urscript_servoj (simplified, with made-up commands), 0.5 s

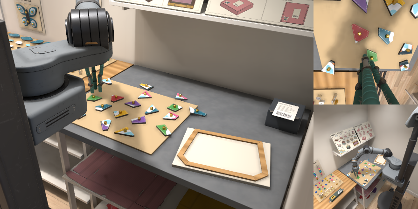R joints 19 -63 67 77 -10 41 75, 526 253 49, 0 0 -100, -67 -75 0, 24. Torso joints 859. Base. Camera -350 -589 666, 74 45 -50, 52 -85 1
servoj([0.3397, -1.1033, 1.1752, 1.3491, -0.1820, 0.7208, 1.3031])
rq_move(207)
set_torso([0.859])
set_base([0.000, 0.000, 0.0000])

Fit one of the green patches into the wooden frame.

servoj([0.3815, -1.1783, 1.1417, 1.4258, -0.1674, 0.6706, 1.3487])
